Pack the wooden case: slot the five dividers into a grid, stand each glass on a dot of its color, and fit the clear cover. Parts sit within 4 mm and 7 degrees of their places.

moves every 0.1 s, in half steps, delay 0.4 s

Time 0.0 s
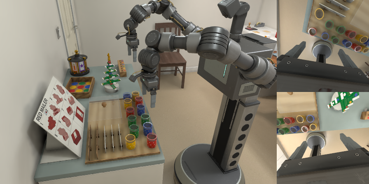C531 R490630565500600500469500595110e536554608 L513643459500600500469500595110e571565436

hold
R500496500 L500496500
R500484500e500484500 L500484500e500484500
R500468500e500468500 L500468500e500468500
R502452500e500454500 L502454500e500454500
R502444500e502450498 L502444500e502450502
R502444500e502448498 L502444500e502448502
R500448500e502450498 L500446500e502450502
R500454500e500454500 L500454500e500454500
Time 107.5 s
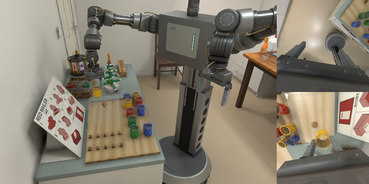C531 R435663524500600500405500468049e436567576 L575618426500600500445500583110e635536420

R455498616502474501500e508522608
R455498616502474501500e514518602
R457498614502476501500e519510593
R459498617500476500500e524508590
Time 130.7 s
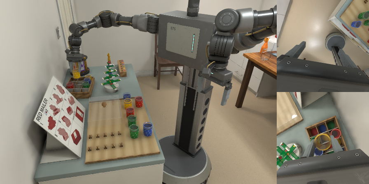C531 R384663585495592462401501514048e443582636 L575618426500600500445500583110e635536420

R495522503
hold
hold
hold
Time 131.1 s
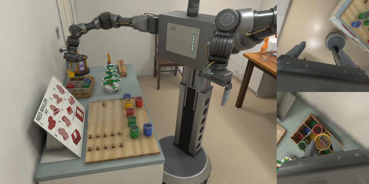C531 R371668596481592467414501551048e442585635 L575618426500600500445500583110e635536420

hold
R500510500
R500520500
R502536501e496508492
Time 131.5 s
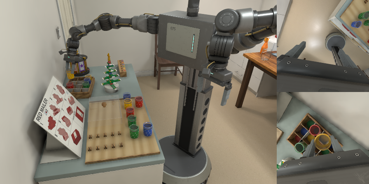C531 R370671596481592467415500552048e442587634 L575618426500600500445500583110e635536420

R502546501502500501500
R502552501
R501554503
R500550500
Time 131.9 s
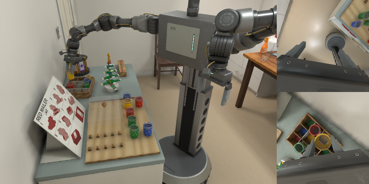C531 R370673596481592467414501552048e441587633 L575618426500600500445500583110e635536420

R500542500
R500532500
R500522500500500500510
R502512501
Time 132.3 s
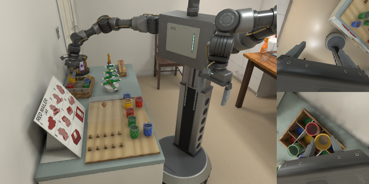C531 R370682596481593468414500552048e441591631 L575618426500600500445500583110e635536420

hold
hold
hold
hold
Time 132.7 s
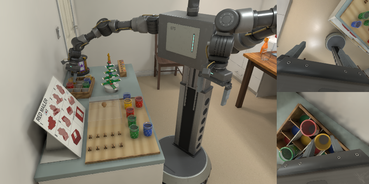C531 R370690596481593468414500552048e440595628 L575618426500600500445500583110e635536420

R500486500
R501470498
R507442492
R517424480500496500510
R538432456503490499500
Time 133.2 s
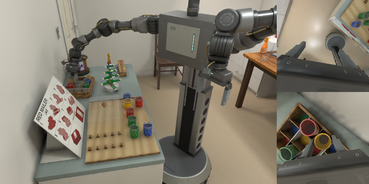C531 R370690596481593468414500552058e440595628 L575618426500600500445500583110e635536420

R561456432506486496500
R574480413508482494500e499478497
R577496410508480494500
R577502408508480496500
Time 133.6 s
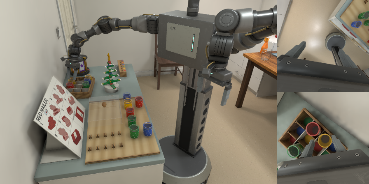C531 R371680595481593468414500551058e441590632 L575618426500600500445500583110e635536420

R579502410508480496500
R578500412508482496500
R579500410508482496500
R580500411509480497500e482492446
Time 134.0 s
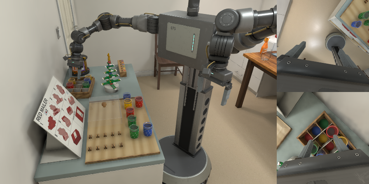C531 R384675580486594470409500541068e441585633 L575618426500600500445500583110e635536420

R580502413509480497500e481488437
R584500414507480498500
R586500419507480498500
R591500423509480499500
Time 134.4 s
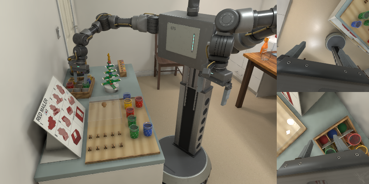C531 R400675562492596474404500529068e439585627 L575618426500600500445500583110e635536420

R592500426509480497500
R596500427509482499500
R595500431509482499500e494494411
R598500434509480499500e498492404
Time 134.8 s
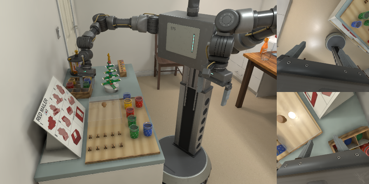C531 R416675545496598479401499516068e435584614 L575618426500600500445500583110e635536420

R597500438509480499500e503492402
R601500439509480499500
R602500441508482501500
R603498439508482501500
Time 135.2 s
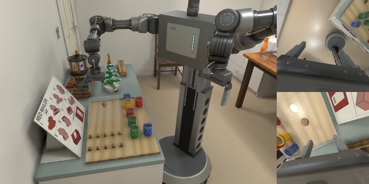C531 R435675531499599485400499503068e433584598 L575618426500600500445500583110e635536420

R601500443508482501500
R601500443508480501500e537500384
R604502442508480501500e549486379
R594508447508482503500e556480384
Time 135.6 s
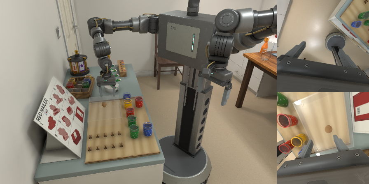C531 R455675518501600491401500490068e434583577 L575618426500600500445500583110e635536420

R583518454506486502500e554494402
R557526468504490501500
R528528484503494499500
R505518497
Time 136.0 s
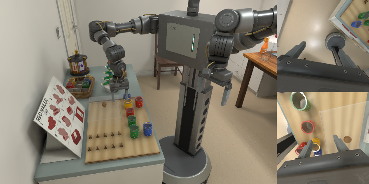C531 R475675507501600497403500477068e442583554 L575618426500600500445500583110e635536420

R499508502
hold
hold
hold
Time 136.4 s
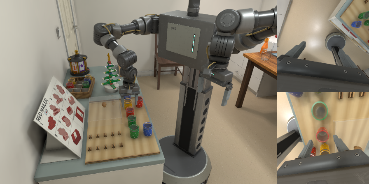C531 R488680500500600500405500469068e450584539 L575618426500600500445500583110e635536420

hold
R499510502
R499522502
R501538503499500502500
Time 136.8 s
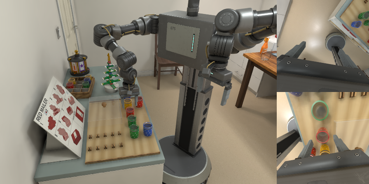C531 R487681500500600500405500469068e450585539 L575618426500600500445500583110e635536420

R502544501499500502494
R500538500
R498526499500500500475
R500514500
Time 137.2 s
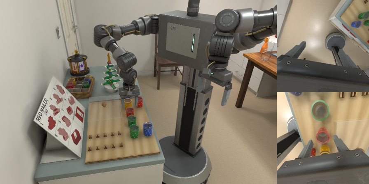C531 R487683500500600500405500469068e450586539 L575618426500600500445500583110e635536420

hold
hold
R499508502500500500494
hold
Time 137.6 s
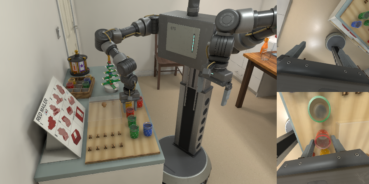C531 R487690500500600500405500469049e451592539 L575618426500600500445500583110e635536420

hold
R499492502
R499474502
R500444500
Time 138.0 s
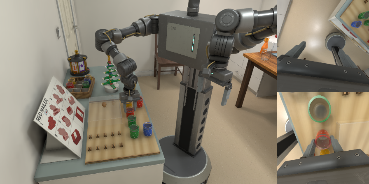C531 R488690500500600500405500469049e451592539 L575618426500600500445500583110e635536420

R500422500e493436502
R497398503e492414510
R487390513e494394519
R459410535e477408551
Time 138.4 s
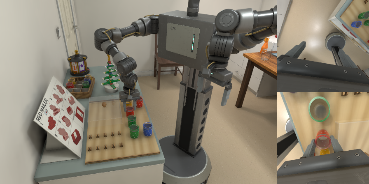C531 R487687500500600500405500469049e451591539 L575618426500600500445500583110e635536420

R430442557e459436583
R407474576e450476604
R401492581e453492609
R401498581e458498612
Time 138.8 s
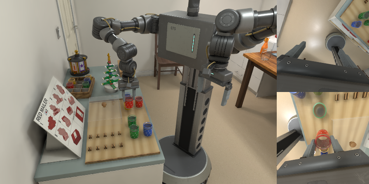C531 R486668502499600500405499469049e449575541 L575618426500600500445500583110e635536420

R404500580e468496609
R406498578
R407498576
R404500578
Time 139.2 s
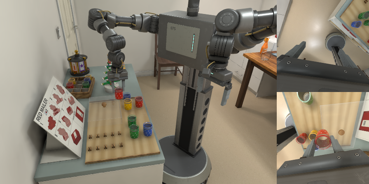C531 R468663516500600500405500469049e441567560 L575618426500600500445500583110e635536420

R402500579
R402500579e499502592
R404498579500498500500e503502579
R407498576e505506573
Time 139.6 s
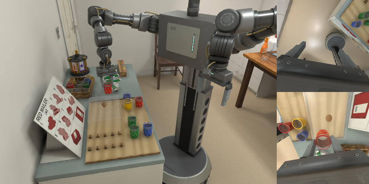C531 R449662531500600500405500469049e435567582 L575618426500600500445500583110e635536420

R405498576e506514565
R404500580e507512555
R404502578
R411514571
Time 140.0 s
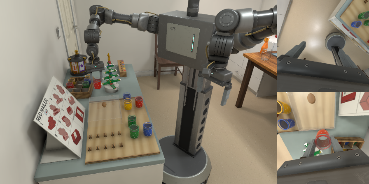C531 R430662547500600500405500468049e434568601 L575618426500600500445500583110e635536420

R424530563
R451538540
R475536519
R493522502
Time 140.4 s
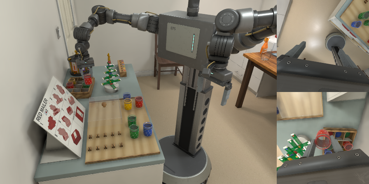C531 R411663562501600499405500468049e436570612 L575618426500600500445500583110e635536420

hold
R503498499
hold
hold
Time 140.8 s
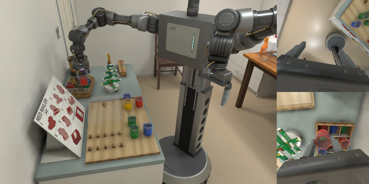C531 R402670570500600500405500468049e435574614 L575618426500600500445500583110e635536420

R500510500
R501520498
R501536498502500501500
R499546497
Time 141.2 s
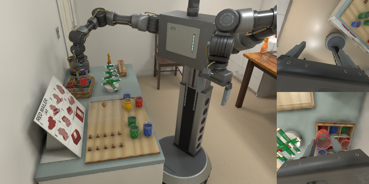C531 R402670570500600500405500468049e435575614 L575618426500600500445500583110e635536420

R500554500e495534490
R500554500
R500550500
R500542500
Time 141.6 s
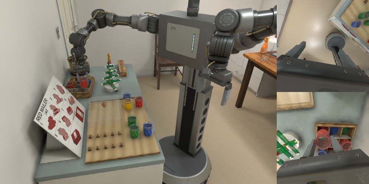C531 R402675569500600500405500468049e435577613 L575618426500600500445500583110e635536420

R502532501
R502524501500500500510
hold
R500504500
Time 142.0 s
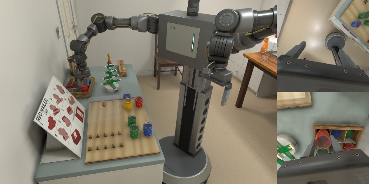C531 R402686569500600500405500468049e434583610 L575618426500600500445500583110e635536420

R500500500
hold
hold
R500486500
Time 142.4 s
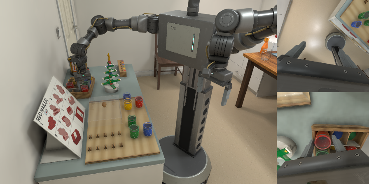C531 R402690569500600500405500468059e434586609 L575618426500600500445500583110e635536420

R503470499
R508442490
R520428477498502499504
R540434450
R562460428496502499500
R574482411e494490462
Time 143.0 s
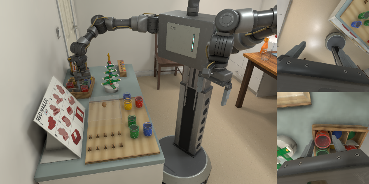C531 R402687569500600500405500468059e434585610 L575618426500600500445500583110e635536420

R575496409495502496500e494492449
R578500406495502496500
R577500408494502498500
R579502408494502498500
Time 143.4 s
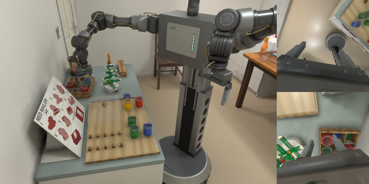C531 R409676561500600499405499469063e434580610 L575618426500600500445500583110e635536420

R577500410494502498500
R577500410494502498500e501502427
R575500409494502498500
R577500410494502498500
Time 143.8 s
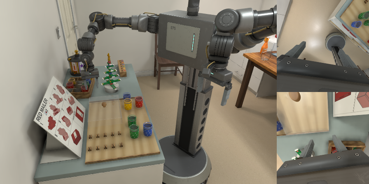C531 R425675542501600496405500470063e433579599 L575618426500600500445500583110e635536420

R577500408494502498500
R578498406494502498500
R575498407494502498500e524506409 Le499500502
R577500408496502499500e530504405
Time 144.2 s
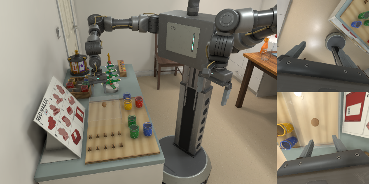C531 R440675524502600492404500472063e433580585 L575618426500600500445500583110e635536420

R577500408494502498500e532508410
R577500410494504498500e537508413
R577500410494504498500
R576500412496502499500
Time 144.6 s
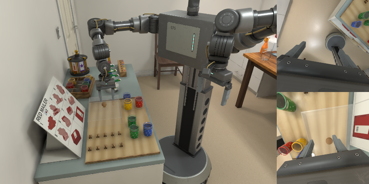C531 R455675506503599489404500473063e437582567 L575618426500600500445500583110e635536420

R577500408494502498500
R577500408494502500500
R577502410494502500500
R570508416e567510425
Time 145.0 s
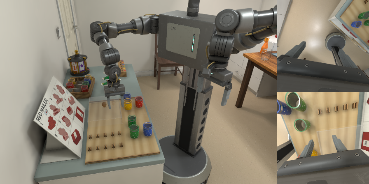C531 R470675488504599486403500476063e444584549 L575618426500600500445500583110e635536421

R561518425494502498500e562512434
R542526451e543518460
R520528477
R504516493
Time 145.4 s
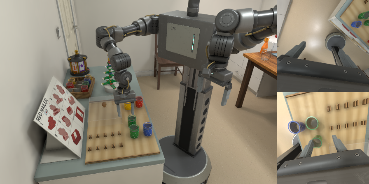C531 R485675470504598482403500477063e456587532 L575618426500600500445500583110e635536421

hold
hold
hold
hold
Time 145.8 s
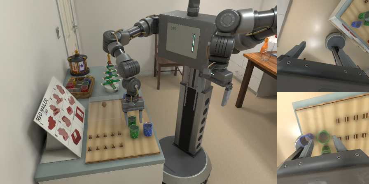C531 R495680459505598480403500477063e465590523 L575618426500600500445500583110e635536420

R500508500
R500518500
R499534502
R500544500
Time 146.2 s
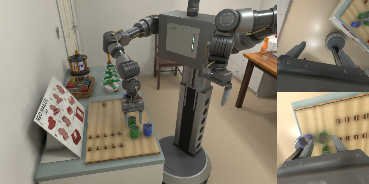C531 R495681459505598480403500478063e465591523 L575618426500600500445500583110e635536420

R500542500
R502530501500500500480
R500514500
hold
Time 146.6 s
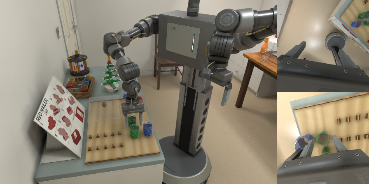C531 R495684459505598480403500478063e466593523 L575618426500600500445500583110e635536420

R499502502
hold
hold
hold
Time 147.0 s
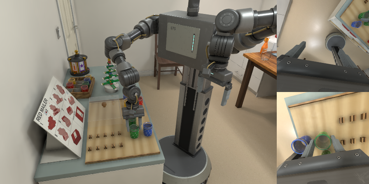C531 R495690458505598480403500477049e467598522 L575618426500600500445500583110e635536420

hold
R500488500
R500472500
R500446500
R499426502
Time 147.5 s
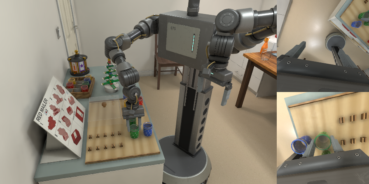C531 R495690458505598480403500478049e467598523 L575618426500600500445500583110e635536420

R497404503e485430506
R490394511500502500500
R467410535500508500500
R444438561500514500500
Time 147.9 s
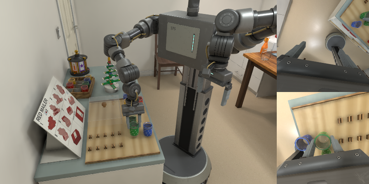C531 R495684459505598480403500478049e466595523 L575618426500600500445500583110e635536420

R423470580500516500500
R416488586500518500500e433486585
R418500588501518498500
R418500588502518501500
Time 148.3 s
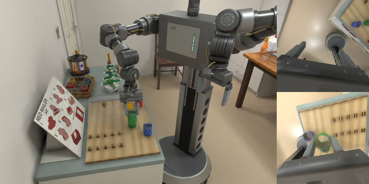C531 R491665463504598480402500481049e461582526 L575618426500600500445500583110e635536420

R420500587502518501500
R418500587500518500500
R418500588500518500500e460494600
R416500588500518500500
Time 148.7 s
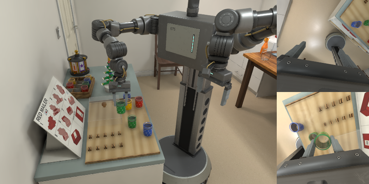C531 R475663480502598479400500493049e448579543 L575618426500600500445500583110e635537421

R414498585500518500500
R413498585500518500500
R414498581500518500500
R412500580502518501500e490498587
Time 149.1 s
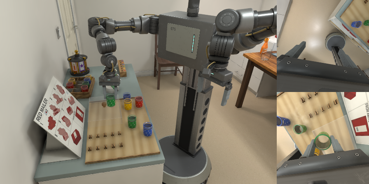C531 R459663497499598479400500505049e438579563 L575618426500600500445500583110e635537421

R410500580502518501500e494494587
R411498578500518500500e499496580
R408500579500518500500e501500578
R407496576500518500500
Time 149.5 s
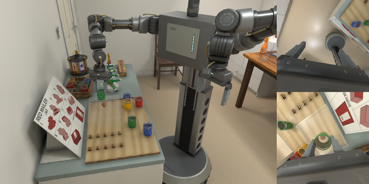C531 R441663513496598479402500518049e434579583 L575618426500600500445500583110e635537421

R405500576502520501500
R406498572499518502500
R404500571499518502500
R406500572500518500500
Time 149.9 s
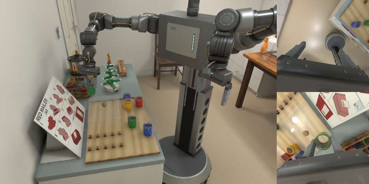C531 R423663529494598480404500529049e433578599 L575618426500600500445500583110e635536421

R404498571502520501500e503496516
R404498571502518501500e501496511
R404500571501518503500e501496498
R405504569499518502500
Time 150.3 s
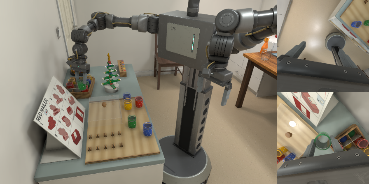C531 R404663543492598481409500541049e434580610 L575618426500600500445500583110e635536421

R414516562499516502500
R427530554500514500500
R453538535502510501500
R478532516
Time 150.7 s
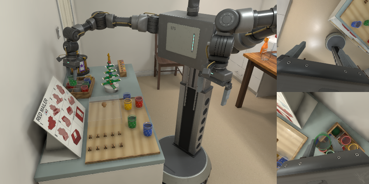C531 R385663558489598483415500552049e435579612 L575618426500600500445500583110e635536420

R497520503
hold
hold
hold
